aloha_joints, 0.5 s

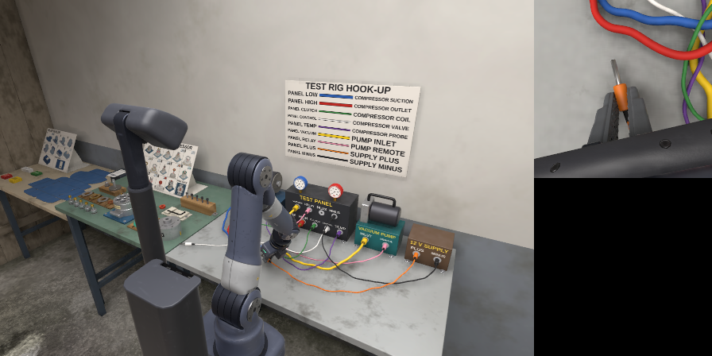R joints 1 20 119 46 41 -109, 389 103 849, 16 47 -87, 95 -30 1, 13. Torso joints 410. Base. Camera -466 -441 1643, 77 49 -41, 52 -85 -3
[0.009, 0.349, 2.081, 0.810, 0.713, -1.901, 0.12, 0.410, 0.000, 0.000, 0.000]

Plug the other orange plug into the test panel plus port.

[0.022, 0.175, 2.008, 0.646, 0.754, -1.412, 0.00, 0.409, 0.000, 0.000, 0.000]
